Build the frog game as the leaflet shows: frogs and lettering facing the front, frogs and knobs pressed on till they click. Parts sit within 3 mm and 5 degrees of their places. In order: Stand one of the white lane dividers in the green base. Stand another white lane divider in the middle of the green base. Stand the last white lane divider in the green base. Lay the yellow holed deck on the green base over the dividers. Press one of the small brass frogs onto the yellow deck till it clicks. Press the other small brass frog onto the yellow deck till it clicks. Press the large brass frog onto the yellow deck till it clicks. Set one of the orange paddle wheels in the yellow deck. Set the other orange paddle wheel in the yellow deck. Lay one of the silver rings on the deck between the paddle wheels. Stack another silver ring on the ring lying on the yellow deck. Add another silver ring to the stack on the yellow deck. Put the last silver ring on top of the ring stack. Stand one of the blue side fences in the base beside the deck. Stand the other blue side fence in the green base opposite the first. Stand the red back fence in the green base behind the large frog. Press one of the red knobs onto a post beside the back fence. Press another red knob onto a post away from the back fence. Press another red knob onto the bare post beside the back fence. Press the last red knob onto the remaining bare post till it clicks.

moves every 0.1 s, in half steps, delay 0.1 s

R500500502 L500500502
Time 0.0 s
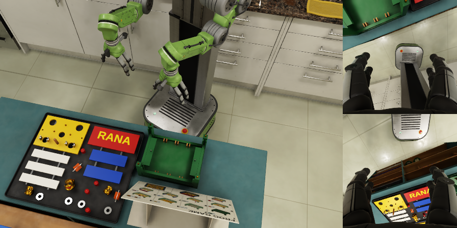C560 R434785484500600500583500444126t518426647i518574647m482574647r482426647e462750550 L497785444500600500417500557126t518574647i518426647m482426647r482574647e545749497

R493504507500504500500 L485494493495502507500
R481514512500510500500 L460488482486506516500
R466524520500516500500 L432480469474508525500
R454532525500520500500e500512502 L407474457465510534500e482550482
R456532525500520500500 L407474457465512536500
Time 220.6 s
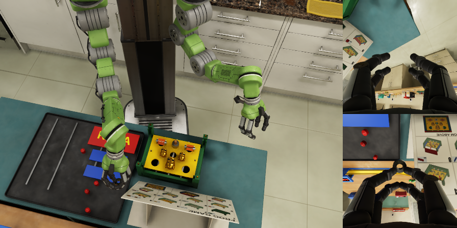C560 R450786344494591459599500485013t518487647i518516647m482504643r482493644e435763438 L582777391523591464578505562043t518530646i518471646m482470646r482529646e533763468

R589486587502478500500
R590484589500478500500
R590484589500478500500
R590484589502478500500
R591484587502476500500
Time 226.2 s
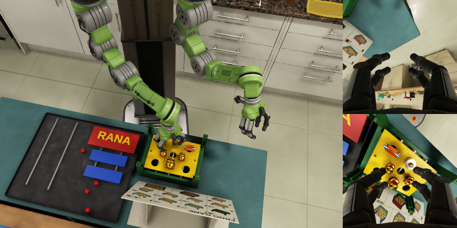C560 R489803389503600496587500550058t518463646i518537646m482537646r482463646e443764453 L582777391522591464578505562043t518530646i518471646m482470646r482529646e533763467

R366532486503440506500
R366534486503440506500
R366534486502442504500
R368536485502442504500
R380550488500446504500
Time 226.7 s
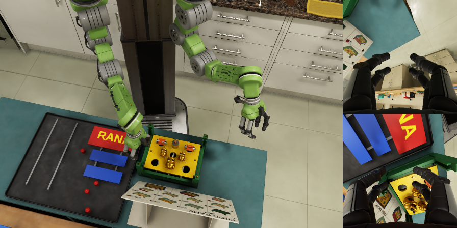C560 R454812385502600499549500587058t518463646i518537646m482537646r482463646e429765458 L582777391523591464578505562043t518530646i518471646m482470646r482529646e533764467

R400566490500456504500
R437570494500472504500
R472562499
R492538501
R498516502498500500500
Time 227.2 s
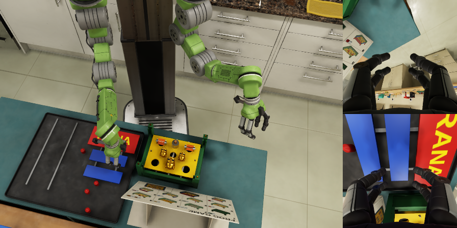C560 R436828383500600501523499597058t518463646i518537646m482537646r482463646e425770459 L581777391523590464578505562043t518530646i518471646m482470646r482529646e533764467

R500504502
R500502502
hold
hold
R498500502
hold
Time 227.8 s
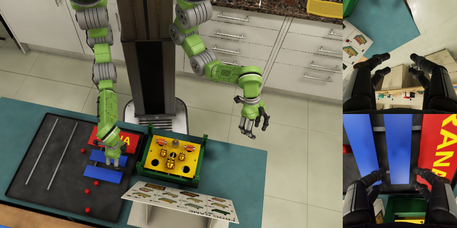C560 R436829383500600500523500597058t518463646i518537646m482537646r482463646e425771459 L581777391523590464578505562043t518530646i518471646m482470646r482529646e533764467

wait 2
R498512498
R496526496
R498532500
R498526500500500500500
R498514502
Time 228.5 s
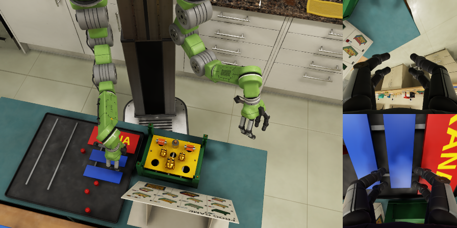C560 R436834383500600500523500597058t518463646i518537646m482537646r482463646e425773459 L581777391523590464578505562043t518530646i518471646m482470646r482529646e533764467

hold
hold
hold
Rt500505500i500495500m500495500r500505500 L482502480504512500500t500495500i500505500m500505500r500496500
R500498500t500511500i500489500m500489500r500511500 L463508456508524501500
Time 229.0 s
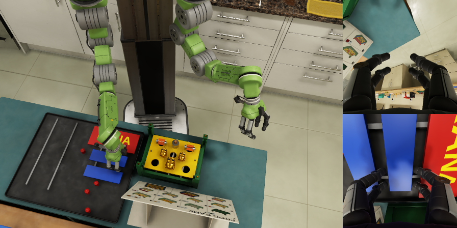C560 R436836383500600500523500597058t518463646i518537646m482537646r482463646e425773459 L581777390522591464579505562043t518530646i518471646m482471646r482529646e533763466

Rt500512500i500488500m500488500r500512500 L445512433512536503500
Rt500508498i500487497m500487497r500513497 L431514419514544503500t500496500i500505500m500505500r500496500
Rt500520493i500468489m500469489r500530489 L419514412514550503500t500496500m500504500r500496500
R498496502t500532486i500453477m500453477r500545478 L413512413516552502500
R500472502t500533487i500453478r500546478 L407506415516554502500t500497499i500505499m500505499r500495499
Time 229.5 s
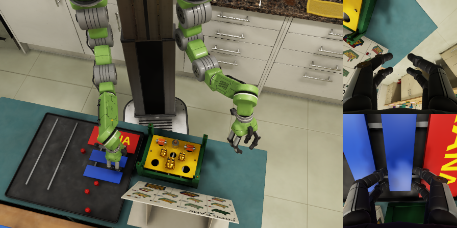C560 R436836382500600500523500597048t518468646i518532646m482532646r482468646e425773459 L564782370508595471596501528028t518522646i518478646m482478646r482523646e533756450

R504446502496498500500 L401502422514554503500t500490497i500515495m500514495r500486496
R516418498484494500500 L394498430512554503500t500499500i500502500m500502500r500499500
R529402493470490499500 L389492439512552503500t500502501i500496501m500496501
R547402487454484499500 L384484448513552505500r500506503
R563414483439478498500 L381480458513552505500
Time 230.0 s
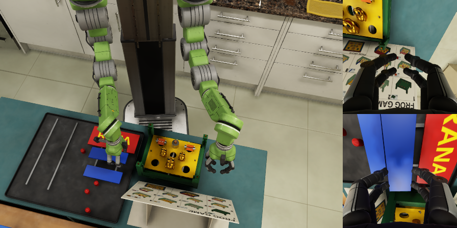C560 R440817380500599484518516597047t518469646i518532646m482532646r482469646e425771467 L536782351495599485598502480021t518519646i518482646m482482646r482519646e527743431

R570430481429474497500 L378478468513552505500e456434442
R572442478427474495500e493528545 L377474477513552505500e450438447
R572448478427476495500e476516575 L376470487513550505500e447448449
R572448478425474496500e483500546 L375464497513550505500e443454456
R572452478427474495500e484504536 L376464511513548505500e440456462
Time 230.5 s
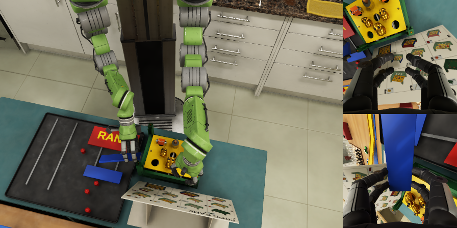C560 R459799373511570430499571570047t518469646i518532646m482532646r482469646e421777486 L503776345489599503578511438025t518521646i518479646m482479646r482521647e513728417

R566456481431476495500e486508522 L379462518513548505500e439452470
R553466486443480496500e490508517 L384458528513548505500e437448476
R537478492459484496500e493508509 L387458536513546505500e438452482
R522488496478492496500 L391472539513544505500e438456486
L401490536511540505500
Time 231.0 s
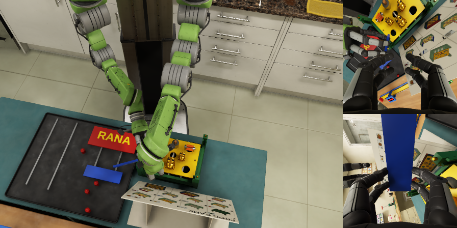C560 R474788367527529408492596528047t518469646i518532646m482532646r482469646e418779491 L471766351490597520543522413025t518521646i518479646m482479646r482521647e496715412

L436516525507526505500
L475536513502510504500
L499532506502502502500
L504516504500500500500
hold
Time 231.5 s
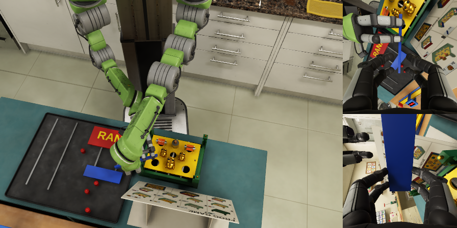C560 R474788367527528408492596527047t518469646i518532646m482532646r482469646e418779491 L459771356492596527528528408025t518521646i518479646m482479646r482521647e491716411

L502502504
hold
hold
hold
hold
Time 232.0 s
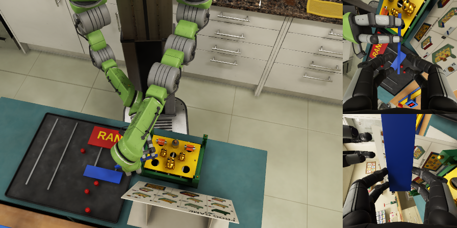C560 R474788367527528408492596527047t518469646i518532646m482532646r482469646e418779491 L460772356492596527528528408025t518521646i518479646m482479646r482521647e491717412

hold
hold
R504500502 L503498506
hold
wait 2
L509528511t500496500i500504500m500504500r500494499
